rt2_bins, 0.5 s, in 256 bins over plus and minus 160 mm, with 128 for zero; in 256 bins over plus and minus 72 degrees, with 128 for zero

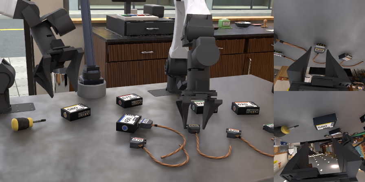R 168 -129 79, 70 27 -66, -35 94 1, 75. L 379 177 18, 35 -14 -93, 36 93 0, 48. Camera 1070 -301 385, -87 38 -32, 39 92 3

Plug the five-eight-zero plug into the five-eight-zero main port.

0 128 128 128 128 128 128 0 128 128 124 128 128 128 146
